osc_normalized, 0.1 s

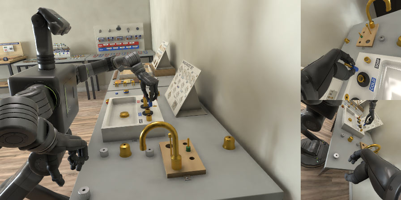R 177 -423 178, 1 1 -100, 39 92 1, 42, tips 15 18 124, 24 76 125, 6 76 125, -10 40 66, -22 39 60. L 435 129 166, 4 -3 -100, -72 69 -5, 8, tips 15 -35 124, 24 -58 125, 5 -59 125, -10 -43 56, -22 -42 51. Base. Camera 361 -895 519, 7 94 -33, 99 -10 -6

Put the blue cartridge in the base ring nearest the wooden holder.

[-0.002, 0.003, 0.002, 0.000, 0.000, 0.000, 0.12, 0.000, 0.000, 0.000, 0.000, 0.000, 0.000, 0.000, 0.000, 0.000, 0.000, 0.000, 0.000, 0.000, 0.000, 0.000, -0.024, 0.043, -0.012, 0.012, -0.003, -0.016, 1.00, -0.009, 0.020, 0.017, -0.001, -0.012, 0.006, 0.001, -0.006, 0.006, 0.000, 0.000, 0.000, 0.000, 0.000, 0.000, 0.000, 0.000, 0.000]
